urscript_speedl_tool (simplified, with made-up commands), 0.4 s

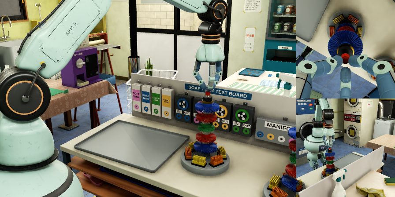R 201 306 1005, -1 100 0, 88 0 -48, 12, tips 0 -14 146, 12 7 147, -12 7 147. Base. Camera 1359, -1 33 95, 100 2 0

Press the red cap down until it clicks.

speedl(in_tool([0.000, 0.000, 0.000, 0.00, 0.00, 0.00]), a=5)
rq_move(255)
set_thumb([0.000, 0.013, 0.000])
set_index([-0.014, -0.006, 0.000])
set_middle([0.013, -0.007, 0.000])
set_base([0.000, 0.000, 0.000])
